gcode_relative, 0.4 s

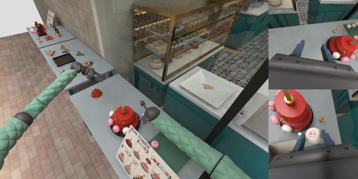R 806 -26 230, 39 39 -83, 91 -30 29, 53. L 916 460 289, 54 -54 -64, -71 -71 0, 56. Base. Camera 313 -254 998, 61 39 -69, 53 -85 -1

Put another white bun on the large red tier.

T1 G91 G1 X-21.8 Y83.5 Z35.9 A-8.3 B-7.1 C-1.9 S43.4
